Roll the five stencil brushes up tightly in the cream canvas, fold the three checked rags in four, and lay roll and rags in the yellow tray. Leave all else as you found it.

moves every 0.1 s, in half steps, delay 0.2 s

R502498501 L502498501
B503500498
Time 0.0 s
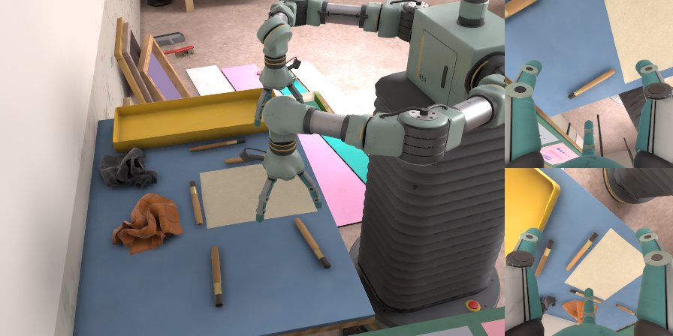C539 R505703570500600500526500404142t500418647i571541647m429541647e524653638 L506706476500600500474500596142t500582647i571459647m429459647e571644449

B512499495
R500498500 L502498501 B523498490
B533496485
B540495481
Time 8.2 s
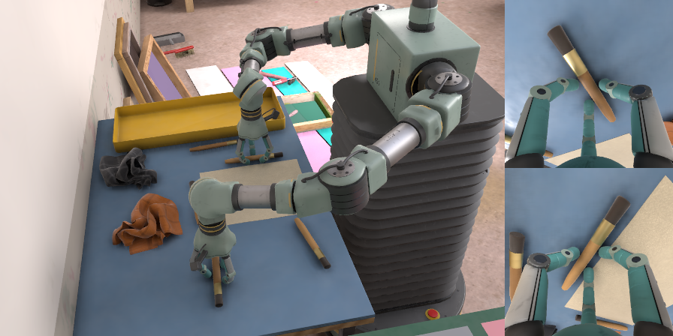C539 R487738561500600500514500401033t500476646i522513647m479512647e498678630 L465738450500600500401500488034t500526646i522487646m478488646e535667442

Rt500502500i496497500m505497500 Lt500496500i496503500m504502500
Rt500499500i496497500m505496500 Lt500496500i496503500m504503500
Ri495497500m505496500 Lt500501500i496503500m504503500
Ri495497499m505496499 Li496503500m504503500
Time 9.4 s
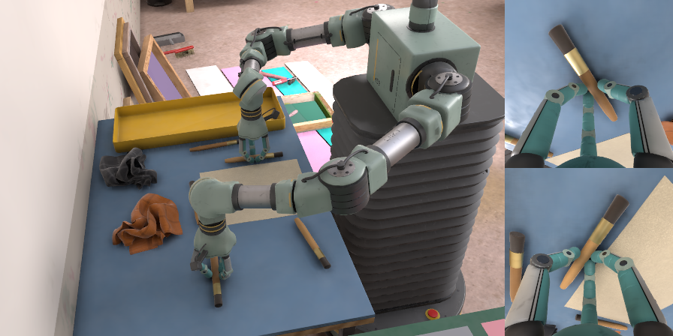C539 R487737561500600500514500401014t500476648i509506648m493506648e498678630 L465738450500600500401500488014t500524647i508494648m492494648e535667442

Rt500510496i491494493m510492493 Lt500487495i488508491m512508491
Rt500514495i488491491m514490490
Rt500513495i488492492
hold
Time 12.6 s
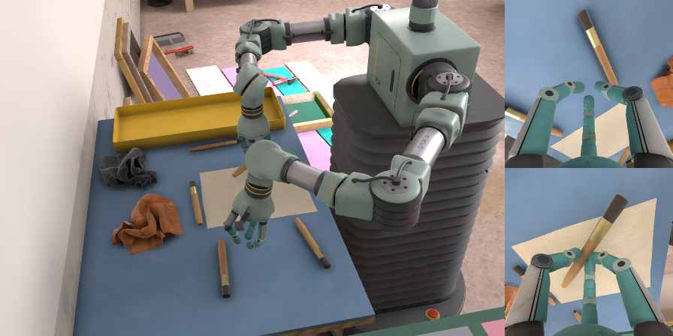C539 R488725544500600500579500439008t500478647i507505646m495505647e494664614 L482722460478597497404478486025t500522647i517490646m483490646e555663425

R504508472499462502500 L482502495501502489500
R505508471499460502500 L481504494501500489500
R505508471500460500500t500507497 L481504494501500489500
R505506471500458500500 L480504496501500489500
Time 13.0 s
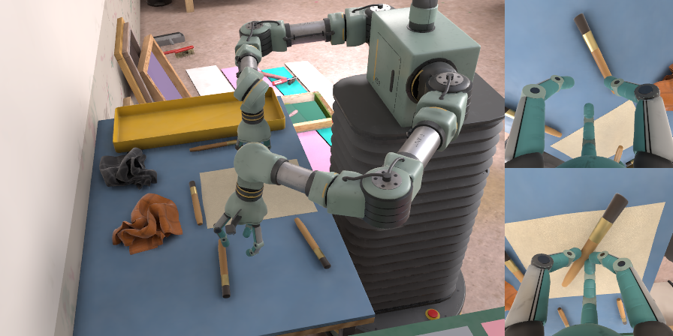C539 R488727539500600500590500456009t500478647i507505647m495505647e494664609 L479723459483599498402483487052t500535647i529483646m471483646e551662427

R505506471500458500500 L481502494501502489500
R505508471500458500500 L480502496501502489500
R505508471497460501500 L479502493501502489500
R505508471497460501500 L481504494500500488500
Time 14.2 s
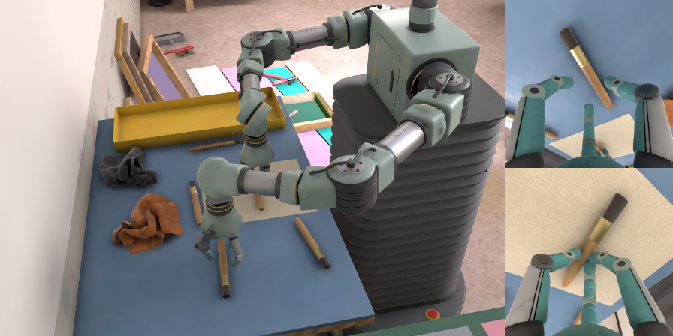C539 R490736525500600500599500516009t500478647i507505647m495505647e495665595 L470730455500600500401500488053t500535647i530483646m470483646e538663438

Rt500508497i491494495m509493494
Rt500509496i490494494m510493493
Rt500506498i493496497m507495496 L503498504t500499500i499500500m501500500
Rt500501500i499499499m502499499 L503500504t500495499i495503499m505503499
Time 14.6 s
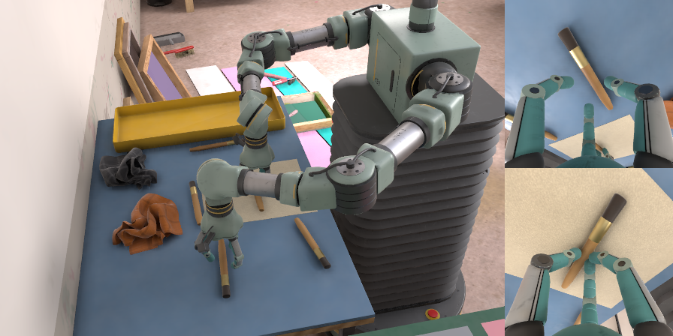C539 R490737525500600500599500516009t500478647i507505646m495505647e495666595 L470730455500600500401500488053t500535647i530483646m470483646e538663438

Rt500498500i501500500m499500500 L503506504t500499500i499500500m501500500
Rt500497500i502501500m498501500 L502510501t500496499i495503499m505503499
Rt500496500i503502500m497502500 L502516501t500500501i501500501m499500501
Rt500495500i506504500m494503500 L504520502
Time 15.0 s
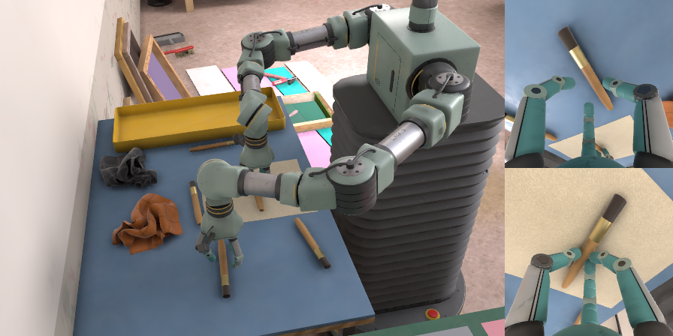C539 R490737525500600500599500516011t500477647i508505647m494505647e495666595 L470731456500600500401500488047t500532646i527484646m473484646e538664438

Rt500488500i516509500m480510500 L503522504i502499501
Rt500491500i515508500 L503518504t500501500m499499500
Rt500497500 L501514503
Rt500503500m495502500 L504510502
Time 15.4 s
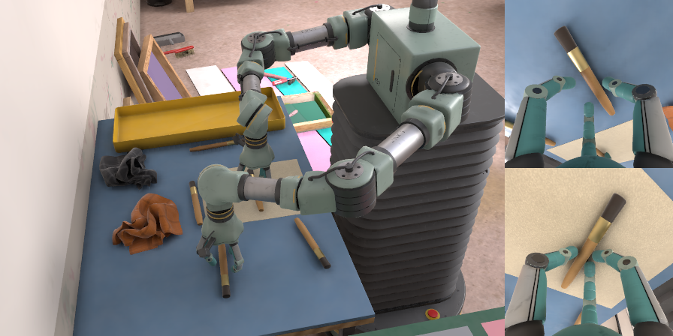C539 R490737525500600500599500516021t500472647i512508647m490508647e495666595 L470734455500600500401500488047t500532647i527484647m473484647e538666439

Rt500505500 L504506502
hold
Ri501500500 L501498503
hold
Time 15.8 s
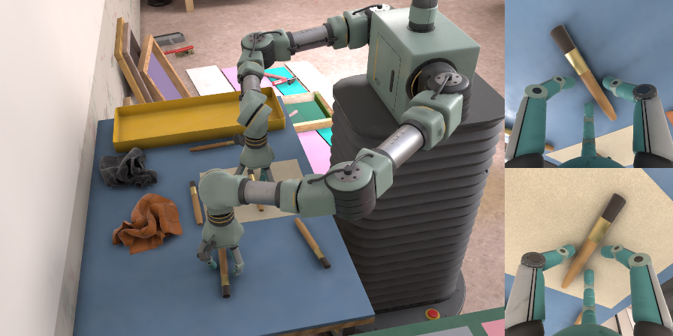C539 R490737525500600500599500516045t500467647i525515647m474515647e495666595 L470737456500600500401500488049t500533647i528484647m472484647e538667439

hold
hold
R503484504t500497500i503502500m497501500 Lt500494500i495503500m504503500
R503468504 L504496502498502499500
R499448506500498500500 Lt500494500m504503500
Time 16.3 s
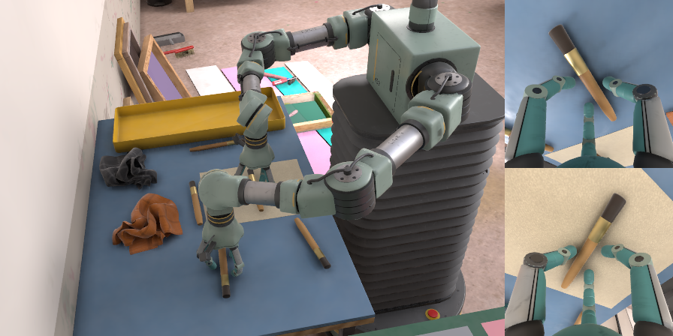C539 R490737525500600500599500516044t500470647i526515647m474515647e495666595 L469737456500600500401500488048t500533647i528484647m472484647e538668439

R497438510500494500500 Lt500494500i495503500m505502500
R489442524500482500500 Lt500495500i495503500m505502500
R483456539500470500500 Lt500494500i495503500m505502500
R476472548500462500500 Lt500494500i495503500m504503500
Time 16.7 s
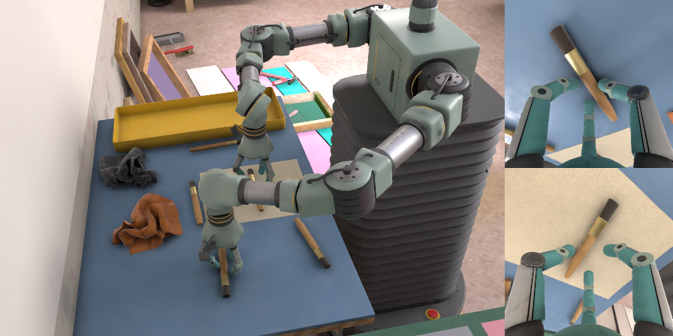C539 R489728526500600500598500518050t500467647i529517647m471516647e495661596 L470737456500600500401500489034t500524647i521488647m478487647e538667439

R474480552500460500500 Lt500494500i495503500m504503500
R474484552501460498500 Lt500499500i495503500m504503500
R475486550500462500500 Lt500500499i494503499m505503499
R473486549500462500500 Li494504499m505503499
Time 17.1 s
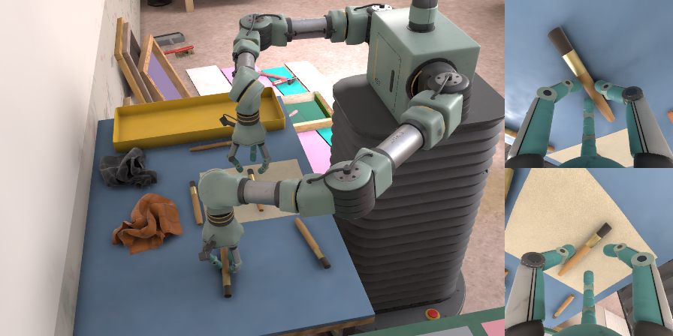C539 R485723534500600500592500540050t500467647i529517647m471516647e494655603 L470737456500600500401500489024t500519648i516490647m482489647e538667439

R475486550500460500500 Li494504499m505503499
R475486550502460501500 Lm504503500
R475484550500460500500 Li495504499m504503500
R475486550500460500500 Li495505499m504503500
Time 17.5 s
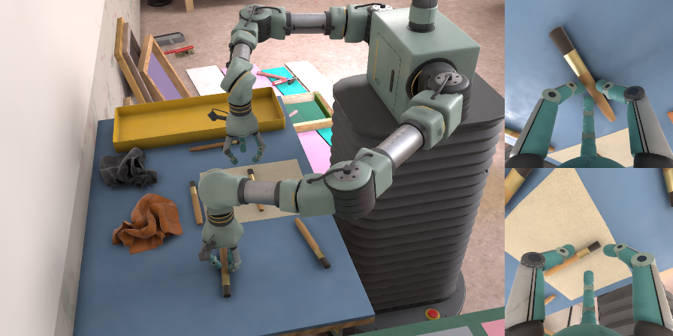C539 R480721543500600500579500561050t500467647i529517647m471516647e494652611 L470737456500600500401500489018t500521647i511492647m487492647e538667439

R474486552500460500500 Li495505499m505504499
R474490552500460500500 Lt500498499i495505499m505504499
R475494550500462500500 Lm505504499
R475500550500462500500 Lm505504500
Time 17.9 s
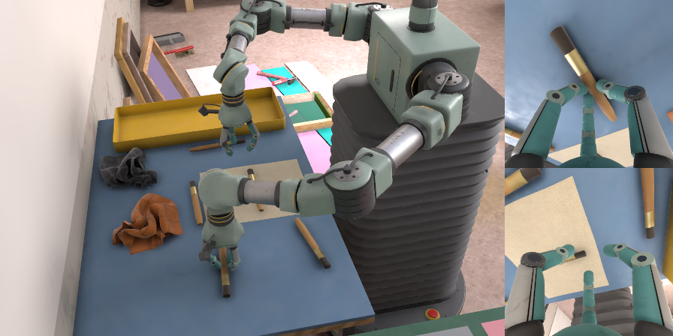C539 R475719552500600500561500579050t500467647i529517647m471516647e494648618 L470737456500600500401500489013t500522647i508494648m491493647e538667439

R475504550500460500500 Lt500495498i496504497m503503498
R473506549500460500500 Lt500491497i491507494m507505495
R472506551502460501500
R474506552502460501500
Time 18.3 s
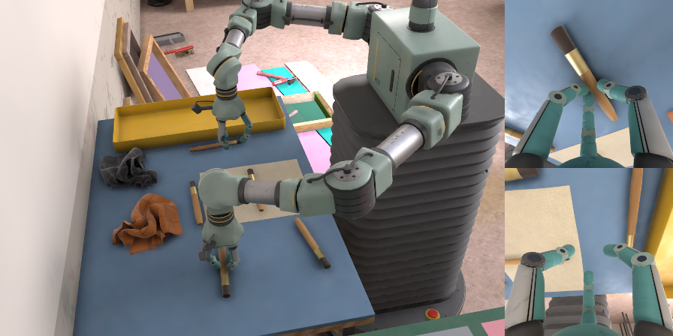C539 R470720561500600500540500592050t500467647i529517647m471516647e495647625 L470737456500600500401500489011t500523647i506495648m493495648e538667439

R475506550500460500500
R475508550500460500500
R475506550500462500500
R475506550500460500500
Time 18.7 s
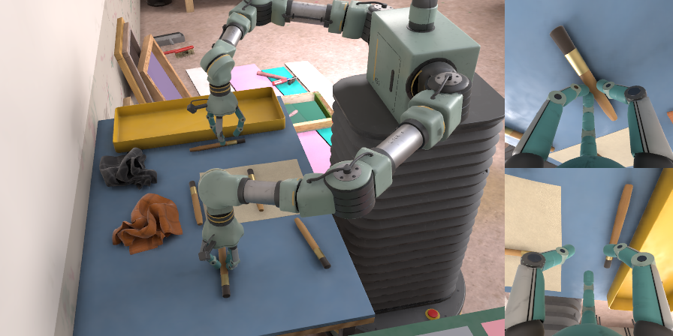C539 R465721569500600500516500599050t500467647i529517647m471516647e496646630 L470737456500600500401500489010t500522647i506495647m493495647e538667439

R476506548500462500500
R478506545499464502500
R482504538499470502500
R485502531500478500500
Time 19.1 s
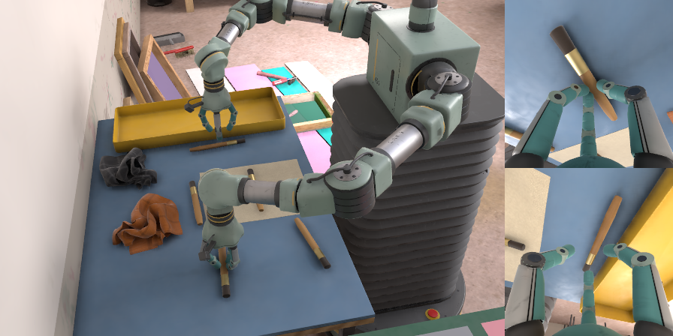C539 R460723578500600500492500600050t500467647i529517647m471516647e498647635 L470737456500600499401500489010t500522647i506495647m493495647e538667439

R491502520500484500500
R495500513500490500500
hold
hold
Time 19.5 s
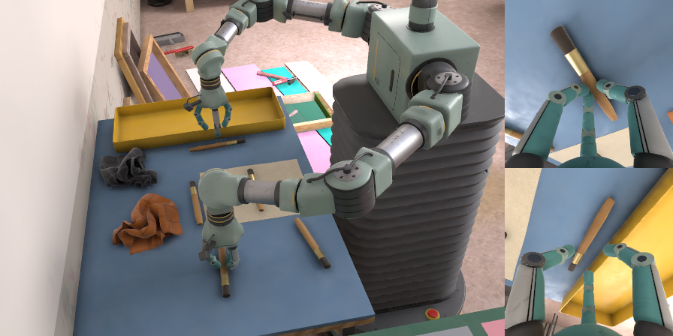C539 R457724583500600500479500598050t500467647i529517647m471516647e498647638 L470737456500600499401500489009t500522647i506495647m493495647e538667439

hold
R502504496504500502500t500504500i496498500m504498500 L504490502
R503514495508500502500t500505499i496497499m506497498 L504478505499500502500
R504524493512500502500t500503500i497498500m503499500 L507466516500500504500
R503528495512500502500t500501500m501500500 L512460527499500506500m507503496
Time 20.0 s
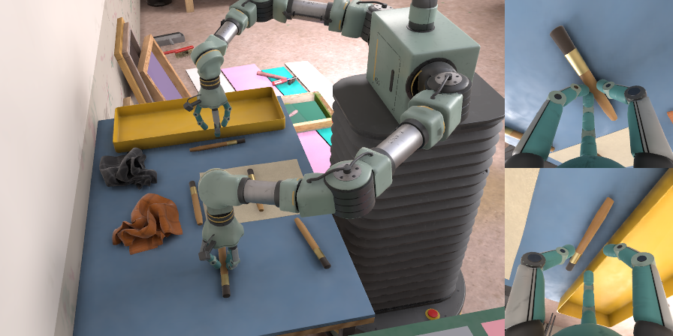C539 R457724584500600500477499597049t500468647i528516647m472516647e498647638 L470737456500600499401500489009t500522647i505495647m493495647e538667439

R503524495511500501500i499500500 L517462544500498509500t500498499i491503496m508502496
R504518497 L523470558499498511500t500497499i490504495m509503496
R503510499 L524482556499498511500t500499502i499498501m504499501
L515488535
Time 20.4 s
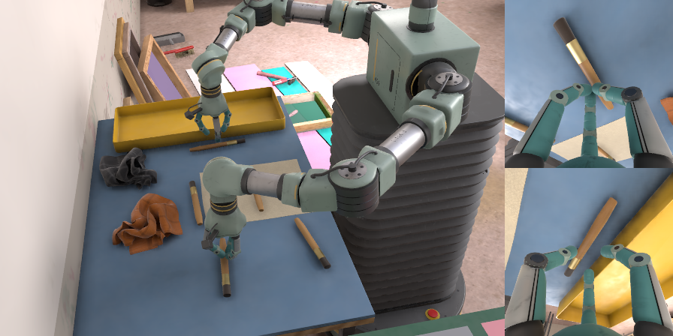C539 R457729582499600508477492597042t500471647i525515647m475515647e497648633 L471731460497600499401497489002t500514645i505500646m493499646e540664437

R501500503 Lt500498502
Lt500496500
R502498501 L502498501500500500500t500495500m503500499
Lt500495500
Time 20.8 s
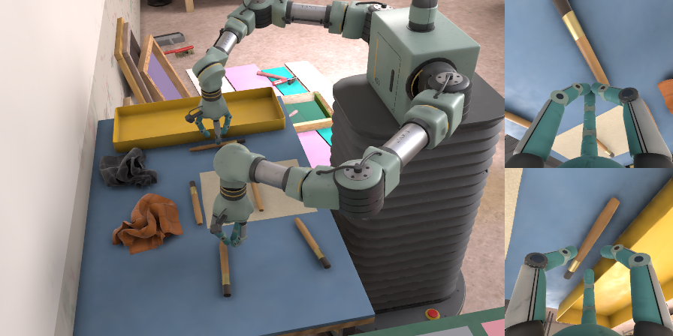C539 R457730582499600509477491597042t500471647i525515646m475515647e497649632 L474729467492600498401492488002t500513646i506498648m493498648e541664435

Lt500495500
Lt500500499i502498498m498498498
R502498501 L501498498t500509499i509494498m491494498
R502500501 L500498496t500517499i516491499m484491499
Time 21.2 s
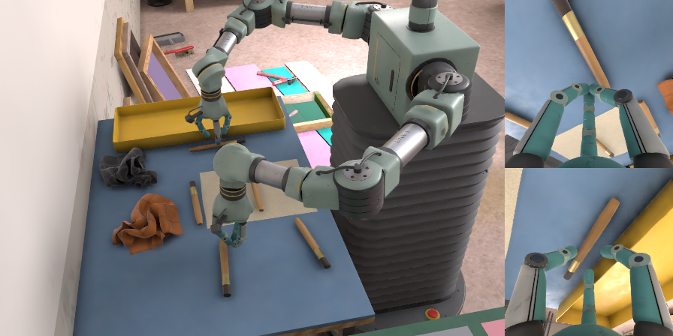C539 R457731582499600509477491597042t500471647i525515646m475515647e497649632 L474729467492600498401492488000t500509648i507497648m494496648e541664435

R502504501 L498498492501500498500t500519500i517490500m482490500
R504506502 L498500487
R504508502 L497500485500500496500
R504510502 L495500484500502496500
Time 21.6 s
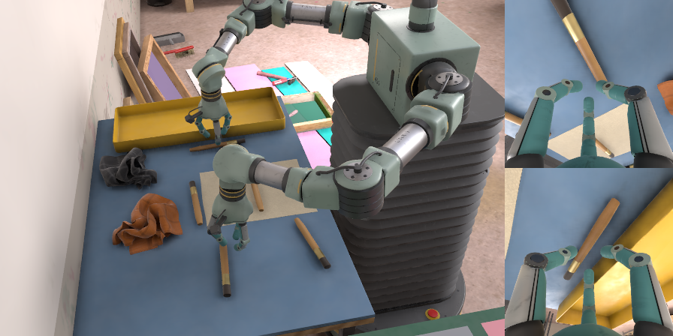C539 R457731582499600509477491597042t500471647i525515646m475515647e496650632 L473729466492600498401492488024t500521647i517490647m483490646e541664435

R502512501 L495500484
R502512501 L494500483502502496500
R502510501 L494500483
R502510501 L494500481500500496500
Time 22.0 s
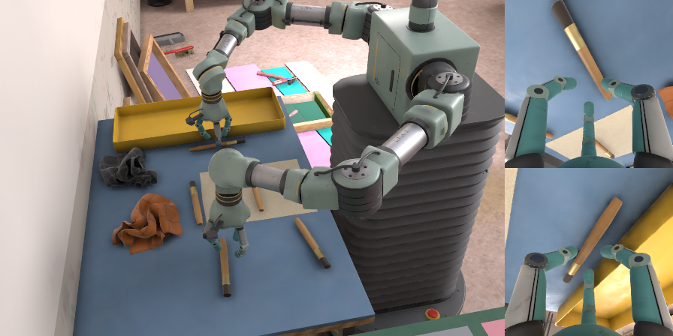C539 R457733582499600509477491597042t500471647i525515646m475515647e496651632 L472730463495600499401495489044t500530647i526485647m474485646e540664436

R502510501 L496500482
R504510502 L495500484500500496500
R504508502 L496500486
R502508501 L496500486
